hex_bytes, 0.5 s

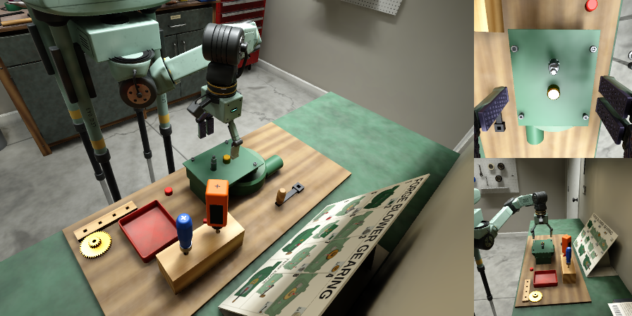R -10 435 524, 0 100 -1, -68 1 74, 100. Camera 623, 5 68 73, 100 -8 0

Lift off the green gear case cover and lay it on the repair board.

71A7FA8F38077FE804824
